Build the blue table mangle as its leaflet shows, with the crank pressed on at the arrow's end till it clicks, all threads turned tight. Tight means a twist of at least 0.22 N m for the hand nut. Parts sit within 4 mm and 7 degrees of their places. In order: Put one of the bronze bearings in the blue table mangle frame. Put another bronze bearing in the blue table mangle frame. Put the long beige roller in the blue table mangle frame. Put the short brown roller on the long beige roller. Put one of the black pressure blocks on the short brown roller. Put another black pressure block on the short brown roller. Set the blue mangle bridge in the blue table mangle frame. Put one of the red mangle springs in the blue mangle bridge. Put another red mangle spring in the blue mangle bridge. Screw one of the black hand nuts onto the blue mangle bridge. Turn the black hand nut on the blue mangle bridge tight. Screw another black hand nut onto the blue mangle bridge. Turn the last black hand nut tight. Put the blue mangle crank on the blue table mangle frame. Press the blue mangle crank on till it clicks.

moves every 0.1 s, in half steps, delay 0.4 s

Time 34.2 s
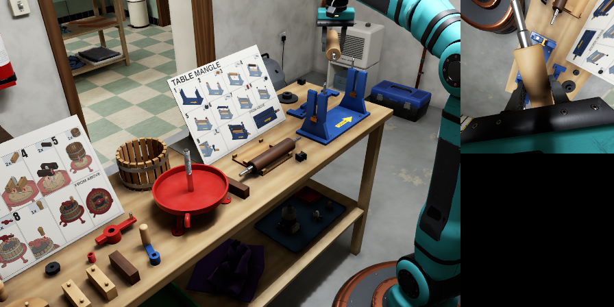C533 R582618576501600499403501522044

R502596498
R500572496
R500546496
R500522496
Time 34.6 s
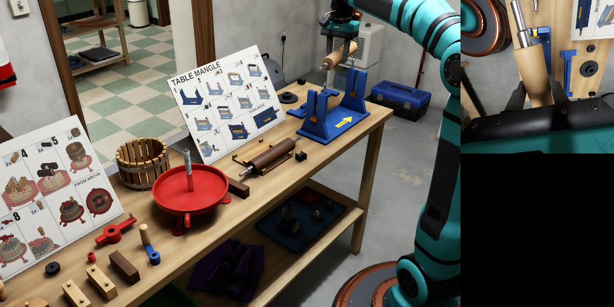C533 R586629578500600499422501563044

hold
R500498498
hold
hold
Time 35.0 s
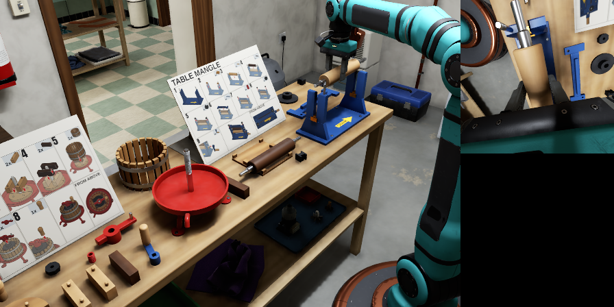C533 R586644578501600499429501571044

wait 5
R500494496
hold
hold
R500498498
R498504498500502498500
R498514498
R498524496
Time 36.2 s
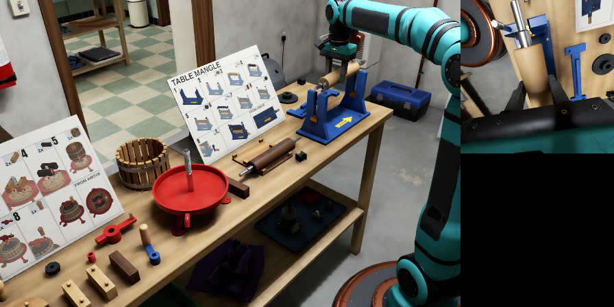C533 R586645578501600499429501571044

R500538496
R502552496
R502566498
R500578498500500500500
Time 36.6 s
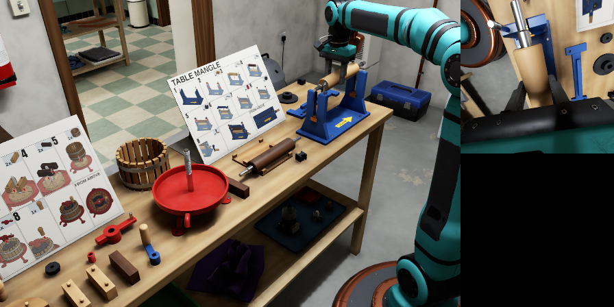C533 R586647578501600499430501571044

R500580498
R500574496
R500554496
R500532496
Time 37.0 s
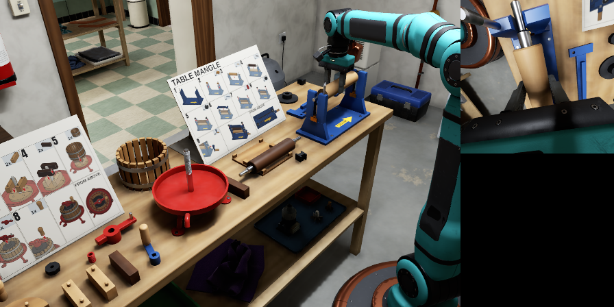C533 R586656578501600499430501571044

R500514498
hold
hold
R500496498
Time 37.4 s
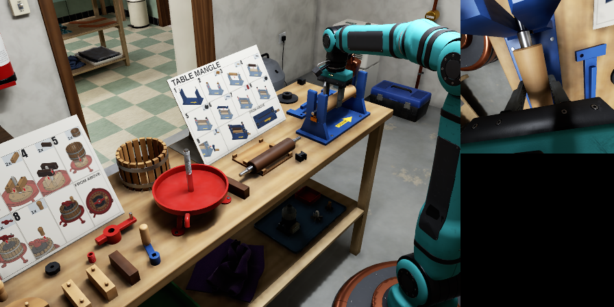C533 R586669578501600499430502571044

hold
hold
R500498498500500500511
hold
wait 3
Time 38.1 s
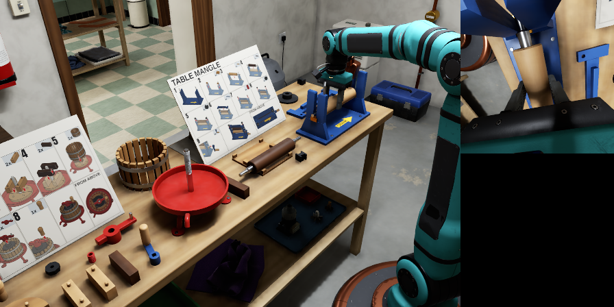C533 R586670578501600499430502571044

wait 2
R500482496
R500460496
R500420498
R498386496
R494358494
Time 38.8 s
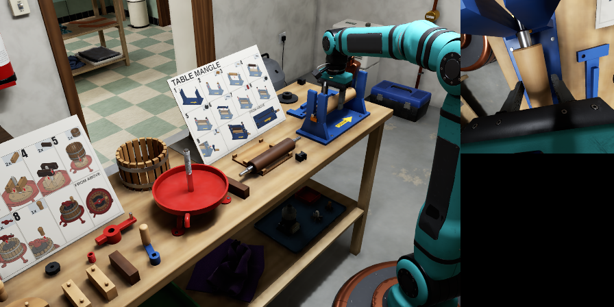C533 R586670578501600499430502571055

R487342485
R469348467
R448368448500500500507
R421406423
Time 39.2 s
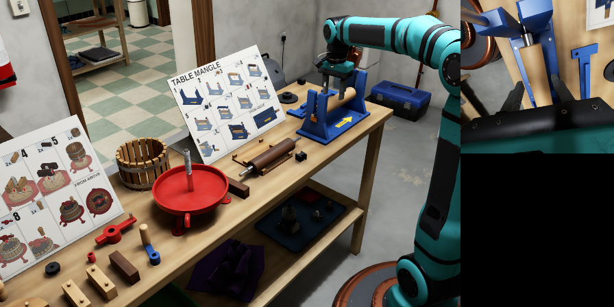C533 R586658578501600499430501571055

R399444404
R384484390
R376510381
R372528379
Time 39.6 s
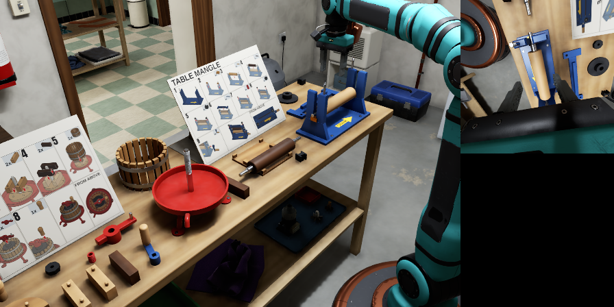C533 R581634573501600499430501571062

R372536377500500502500
R372542379
R374546379
R378556383500500502500
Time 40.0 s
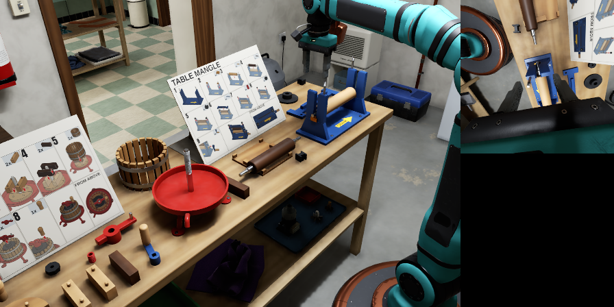C533 R562631556501600499430501571062

R386572392
R401596406
R419616423
R442630444
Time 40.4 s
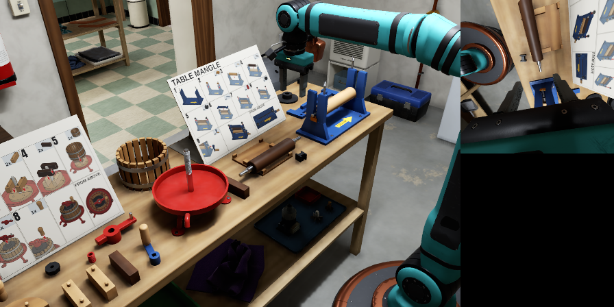C533 R542638536501600500430501571062

R463630463
R481612477
R494586490
R498554494500500502500
